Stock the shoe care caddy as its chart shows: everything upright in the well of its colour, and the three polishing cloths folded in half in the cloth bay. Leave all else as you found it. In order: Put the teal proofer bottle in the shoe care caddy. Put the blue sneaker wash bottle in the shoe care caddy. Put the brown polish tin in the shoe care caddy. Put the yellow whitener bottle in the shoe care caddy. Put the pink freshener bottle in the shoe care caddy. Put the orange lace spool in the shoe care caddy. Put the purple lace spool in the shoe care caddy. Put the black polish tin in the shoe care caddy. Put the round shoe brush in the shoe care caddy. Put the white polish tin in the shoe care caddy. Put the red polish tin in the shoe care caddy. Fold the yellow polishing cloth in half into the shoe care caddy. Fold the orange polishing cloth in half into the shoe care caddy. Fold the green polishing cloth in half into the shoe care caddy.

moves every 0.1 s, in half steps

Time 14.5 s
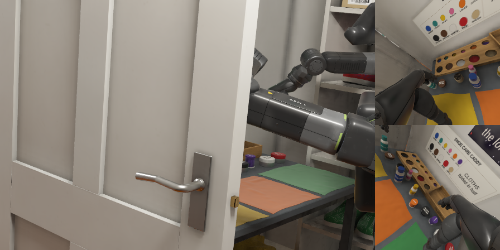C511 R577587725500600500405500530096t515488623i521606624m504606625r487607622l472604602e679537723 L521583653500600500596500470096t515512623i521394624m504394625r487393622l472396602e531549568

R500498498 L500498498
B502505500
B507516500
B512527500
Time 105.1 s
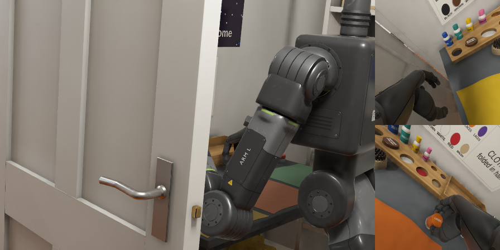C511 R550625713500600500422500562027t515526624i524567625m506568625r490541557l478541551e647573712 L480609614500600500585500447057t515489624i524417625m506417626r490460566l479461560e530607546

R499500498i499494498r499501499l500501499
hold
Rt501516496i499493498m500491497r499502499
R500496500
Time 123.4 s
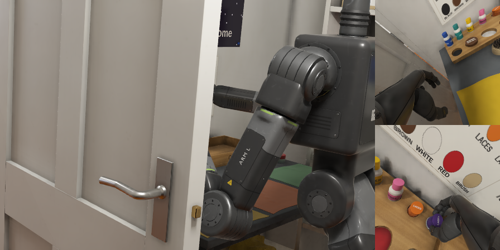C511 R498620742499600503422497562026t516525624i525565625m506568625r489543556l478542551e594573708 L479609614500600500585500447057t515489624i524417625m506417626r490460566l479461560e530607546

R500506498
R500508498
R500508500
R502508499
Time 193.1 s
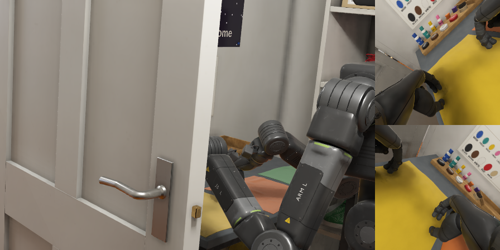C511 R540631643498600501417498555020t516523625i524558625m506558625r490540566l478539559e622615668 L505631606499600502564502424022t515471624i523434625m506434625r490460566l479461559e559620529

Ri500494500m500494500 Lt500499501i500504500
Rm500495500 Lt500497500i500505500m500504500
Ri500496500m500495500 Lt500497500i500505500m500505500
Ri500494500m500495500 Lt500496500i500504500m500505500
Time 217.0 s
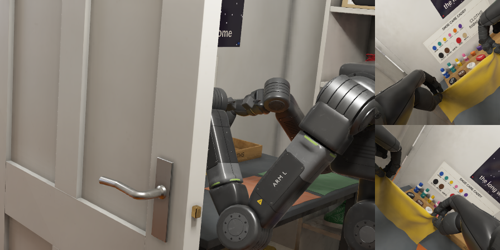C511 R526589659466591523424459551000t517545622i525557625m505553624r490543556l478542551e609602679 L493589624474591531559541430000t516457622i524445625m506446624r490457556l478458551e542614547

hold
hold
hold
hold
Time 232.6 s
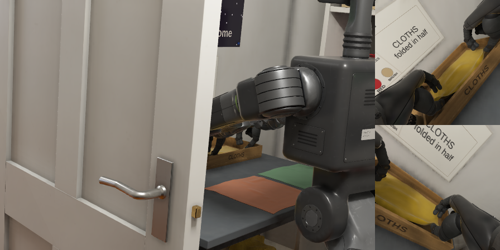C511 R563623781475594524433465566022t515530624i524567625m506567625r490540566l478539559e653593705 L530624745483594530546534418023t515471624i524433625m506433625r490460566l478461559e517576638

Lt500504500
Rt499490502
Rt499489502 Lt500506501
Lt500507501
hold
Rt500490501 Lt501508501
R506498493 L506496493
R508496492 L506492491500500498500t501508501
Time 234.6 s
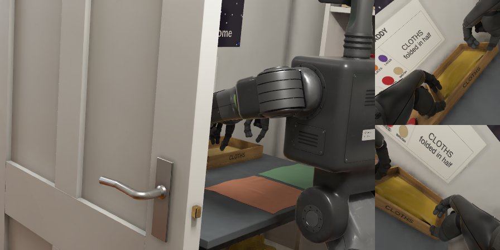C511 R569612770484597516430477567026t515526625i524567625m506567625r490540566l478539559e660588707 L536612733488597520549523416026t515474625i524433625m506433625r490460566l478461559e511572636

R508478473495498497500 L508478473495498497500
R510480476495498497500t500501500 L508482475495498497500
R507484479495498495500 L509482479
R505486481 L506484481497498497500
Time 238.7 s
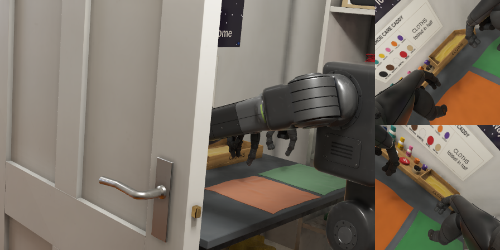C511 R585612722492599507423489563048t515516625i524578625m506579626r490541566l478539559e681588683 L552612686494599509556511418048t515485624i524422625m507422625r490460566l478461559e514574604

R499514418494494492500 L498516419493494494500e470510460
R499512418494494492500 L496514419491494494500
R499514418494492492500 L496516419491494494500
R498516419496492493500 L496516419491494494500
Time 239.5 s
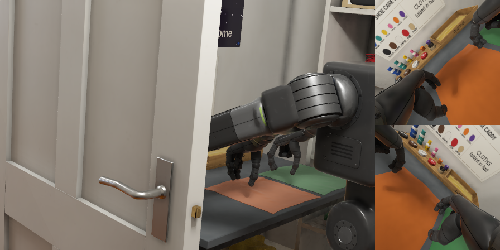C511 R585621695500600501418500557048t515516625i524578625m506579626r490541566l478539559e681594679 L551621659500600500562500422048t515485624i524422625m507422625r490460566l478461559e506581589

R500538484 L500540484
R499534494 L500534492e500510490
R499526498 L500526498
R500518498 L500518500
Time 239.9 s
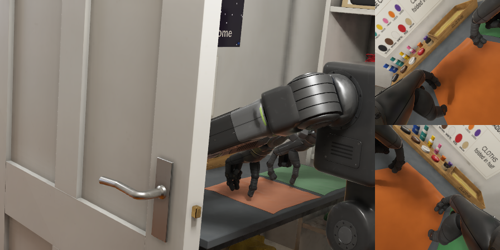C511 R585627694501600500418501557048t515516625i524578625m506579626r490541566l478539559e682596677 L551627658500600500562500422048t515485624i524422625m507422625r490460566l478461559e506583586

R500508498 L500508498
L500502498
hold
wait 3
R498498500 L500498500
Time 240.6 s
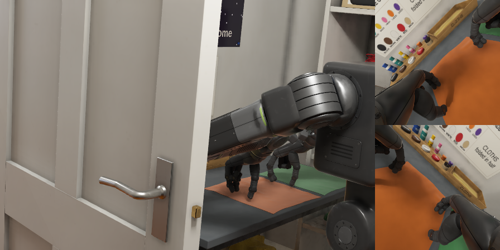C511 R585628694501600500418501557048t515516625i524578625m506579626r490541566l478539559e682597676 L551628658500600500562500422048t515485624i524422625m507422625r490460566l478461559e506584586

hold
hold
hold
R500500498 L500502498
R500504498 L500504498
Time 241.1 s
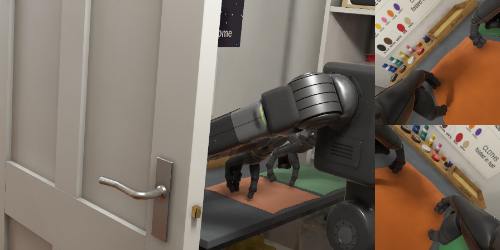C511 R585628694500600500418501557048t515516625i524578625m506579626r490541566l478539559e682597676 L551628658500600500562500422048t515485624i524422625m507422625r490460566l478461559e507584586

R500508498 L500508498
R500510498 L499510498
R500510498 L499510498
R500508498 L499508498
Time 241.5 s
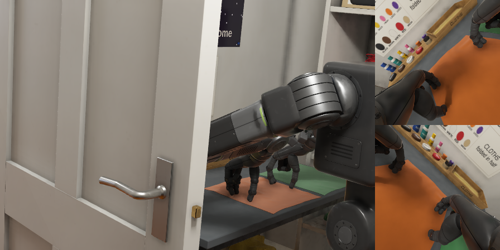C511 R585630694501600500418501557048t515516625i524578625m506579626r490541566l478539559e682597676 L551630658500600500562500422048t515485624i524422625m507422625r490460566l478461559e507585585

R499506498 L500506498
R499504498 L500504498
L500504498498500500500
hold
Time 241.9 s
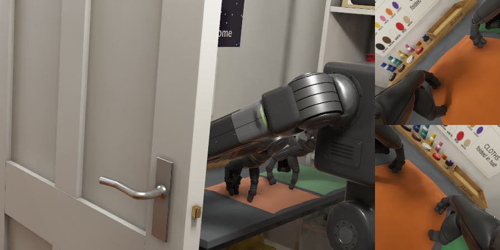C511 R585631694500600500418500557048t515515625i524578625m506578625r490541566l478539559e682598675 L551631658500600500562500422048t515485624i524422625m506422625r490460566l478461559e507585585

hold
Rt500504500i500497500m500497500 Lt500497500i500502500m500502500
Rt500510500i500492500m500492500 Lt500491500i500508500m500508500
Rt500503500i500498500m500497500 Lt500498500i500502500m500502500
Rt500507499i500498500m500497500r500500499 Lt500495500i500503500m500502500r500500499
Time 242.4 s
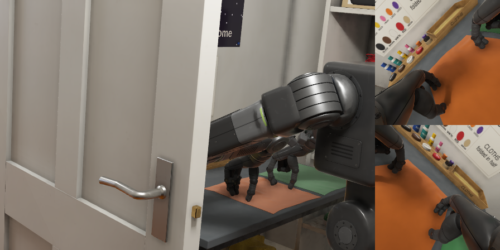C511 R585631694500600500418500557041t515518625i524574625m506575625r490541566l478539559e682598676 L551631658500600500562500422041t515481624i524423625m507426625r490460566l478461559e507585585

Rt501512498i500497499m500496499r500500497l501500497 Lt500491498i499506499m500504499r500500497l501500497
Rt501514497i500495499m500495498 Lt500489498i499507499
Rt501510498m500495499r500500497 Lr500500497
Rt500506499i499496500m500495499r500500497l501501498 Lt500495499i500508499m500503499r500500497l501499497
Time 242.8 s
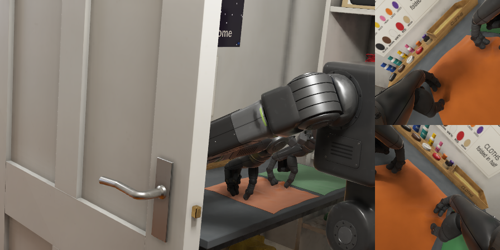C511 R585631694500600500418500557025t516531622i524571625m506570624r490540563l479539556e682598675 L551631658500600500562500422028t515470622i523425625m506430624r490460563l479461556e507585585

Rt500503500i499495500m500497500l501501498 Lt500497500m500503500r500500497
Rm500497500r500500497l500500498 Lt500505502i500499500m500500501r500500504l500500504
Rt499494502i500497500m500499501r500500505l500499504 L503504495t500504502m500502501
Rt499495501i501500500m500502501 Lt500502501i500502500m500500501r500500504l500501504
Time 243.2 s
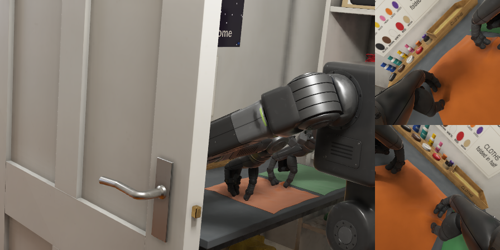C511 R585631694500600500418500557021t516532623i523570625m506567624r490540561l479540555e682598675 L551631658500600500562500422029t515472624i524426625m506431625r490460565l479461558e507585585

Rt499494501m500502501 Lt500495499i500505500m500502500r500499499l500500499
R500498498500500500500t500498501m500501501l500500502 L500498498500500500500t501492498i500507500m500504499r500500497
Rt500503500i500497500m500498500r500500499l501500500 Ll501500497
Rt501509498i499495499m500496499r500500497l500500498 Lt500495499i499507499m500503499r500500497l501499497
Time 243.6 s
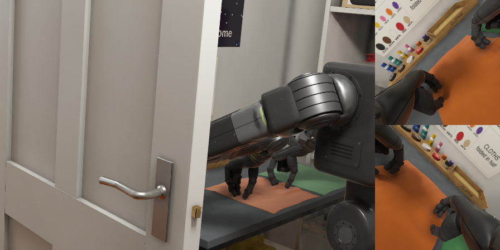C511 R585631694500600500418500557025t515528624i524570625m506568625r490540566l479539559e682598675 L551631658500600500562500422017t516465622i524431625m506435624r491460563l479461557e507585585

Rt501510497i499495499m500495498l501500497 Lt500496499i499504499m500503499r500500497
Rt501508498i499496499r500500497 Ll500500498
Rt499493502i501500501m500501501r500500502l500500502 Lt499510503i501500501m500498502r499500505l500501504
Rt499490503i501501501r500500502l500500502 Lt499511503
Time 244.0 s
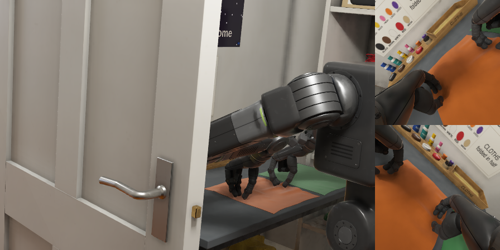C511 R585631694500600500418500557017t515533623i523566625m506565624r490540564l479539558e682598675 L551631658500600500562500422017t515467623i523434625m506435624r490460563l479461557e507585585

R498500500 L499496498l500499503
R500502500502500500500r500500501l500500501 L499494498m500498500l500500501
R500506498 L499492498m500498500l500500501
R502506499501498502500t500498500 L500492498m500499500
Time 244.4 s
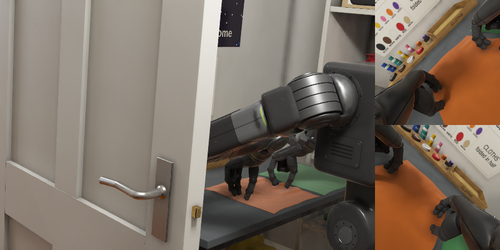C511 R585631694499600501418499557023t515528624i524566625m506566625r490540566l479539559e682598675 L551630658500600500562500422025t515473625i524434625m506433625r490460566l479461559e507585585

L500494498
R500506498500500500500t500497500
R500506498
hold
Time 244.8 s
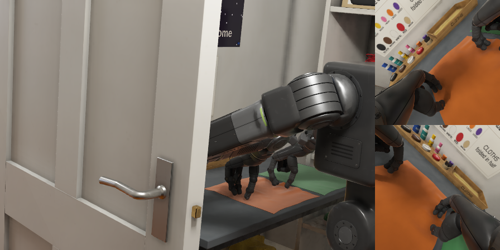C511 R585631694499600501418499557023t515528624i524566625m506566625r490540566l479539559e683598675 L551629658500600500562500422025t515473625i524434625m506433625r490460566l479461560e507585585

Rt500497501m500501500
hold
Rt500500501i500497500m500497500 Lt500503500i500496500m500497500
Rt500503500i500496500m500496500 Lt500509500i500491500m500491500
Ri500495500m500496500 Lt500513500i500487500m500487500
Rt500504500i500495500m500496500
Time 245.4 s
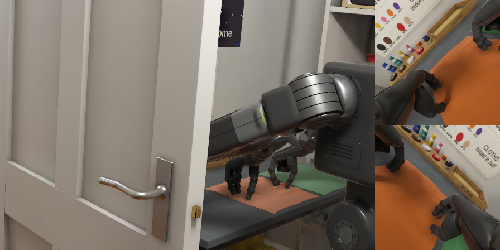C511 R585631694499600501418499557019t515529624i524563625m506563625r490540566l479539559e683598675 L551629658500600500562500422040t515480625i524426626m507425625r490460566l479461560e507585585

Ri500495500m500496500
Ri500494500m500496500
Rt501500500i500494500m500496500
Ri500494500m500495500
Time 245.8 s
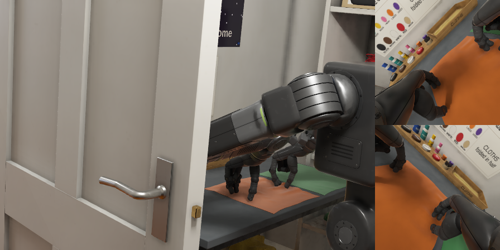C511 R585631694499600501418499557014t515529625i524559626m506559625r490540566l479539559e683598675 L551629658500600500562500422052t515486625i524420625m507419625r490460566l479461560e507585585

Ri499493499m500495500
Rt500501500i499492499m500495500
Ri499498499m500495500
Ri499498499m500495500
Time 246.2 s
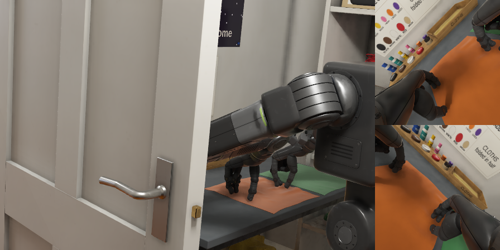C511 R584631694498600501418498557011t515527625i524555627m506553625r490540566l479539559e683598675 L551629658500600500562500422052t515486625i524420625m507419625r490460566l479461560e507585585

Rm500495500
Rt500504500i499497499
Rt501511498i499492498m500497498r500500499l500500499
Rt502519495i498488496m499494496r500500497l500500497
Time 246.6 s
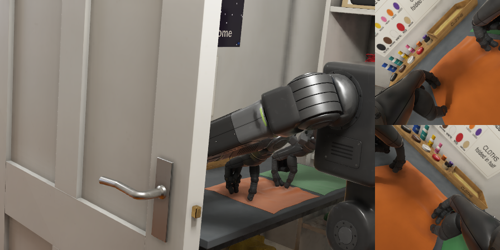C511 R585631694499600501418499557006t515529625i524554626m506548625r490540566l479539559e683598675 L551629658500600500562500422052t515486625i524420625m507419625r490460566l479461560e507585585

Rt503524492i497488496m499492495l501500497
Ri498492497r500500497
Rt502516494r500500497l501501498
Rl501501498
Ri498494498m500495498r500500497l500500498
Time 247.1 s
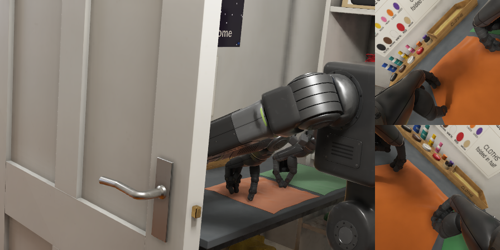C511 R585631694499600500418499557000t515538623i523546624m505544622r490540561l479540555e683598675 L551629658500600500562500422052t515486625i524420625m507419625r490460566l479461560e507585585

Rr500500497l500500498
Rt502516494l500500498
Rt502517494i499493497m499494497r500501497l500501498
Rl500501498
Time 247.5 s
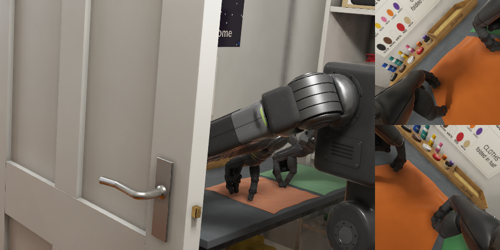C511 R585631694499600500418499557000t515538623i522546624m506544623r490540558l479540553e683598675 L551629658500600500562500422052t515486625i524420625m507419625r490460566l479461560e507585585

Ri498493497
Rt502518494i497493497m499494497r499501499l500501499
hold
Rr499502499
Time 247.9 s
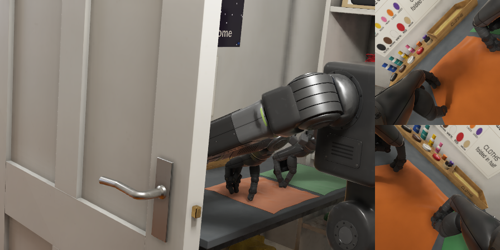C511 R585631694499600500418499557000t515539624i523546624m504543623r490542556l478541551e683598675 L551629658500600500562500422052t515486625i524420625m507419625r490460566l479461560e507585585

Rt502518493
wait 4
L498500501
hold
L498500501
hold
hold
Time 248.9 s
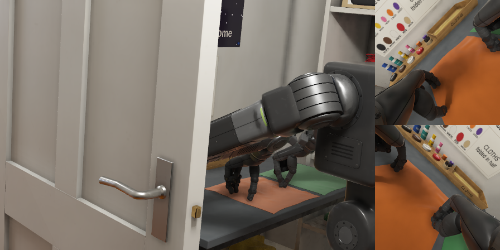C511 R585631694499600500418499557000t515539624i523546624m504542623r490543556l478541551e683598675 L551629658500600500562500422052t515486625i524420625m507419625r490460566l479461560e507585585

R497498503 L498498500
R495490505 L498496500502502500500
R493484504
R493480503 L499496498
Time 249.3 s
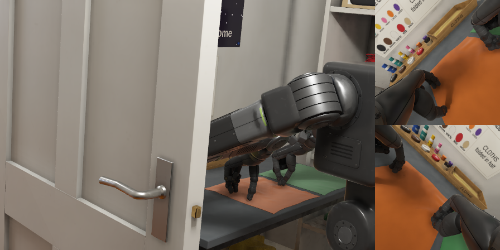C511 R584629695499600501418499557000t515540623i523546624m504543623r490543556l478541551e682597676 L551629658500600501562501421052t515486625i524420625m507419625r490460566l479461560e507585585

hold
L500496498
Ri498493497m501497497
Ri498495497m501499497
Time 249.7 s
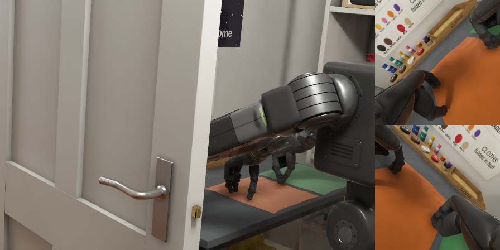C511 R584628695499600501418499557000t515540623i523546624m505544623r490543556l478541551e681597676 L551629658500600501562501421052t515486625i524420625m507419625r490460566l479461560e507585585

Ri498495497
Rt501509497i499498499m501500499r500501498l500501498
Rt500500499i501502501m501504502
Ri501503501r500500501l500500501 L501498496
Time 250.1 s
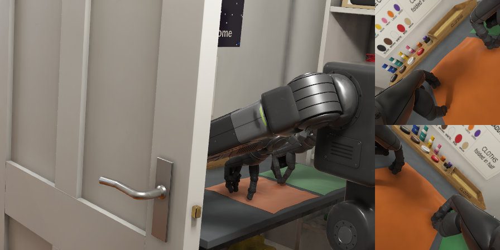C511 R584628695499600501418499557000t515539623i523547625m506547624r490543554l478542549e681597676 L551629658500600501562501421052t515486625i524420625m507419625r490460566l479461560e507585585

Rt500500499m500503501r500499503l501499503
Rr500499504l501498504
Rr500499503
Rt500502500i501502500r500499502l501499502
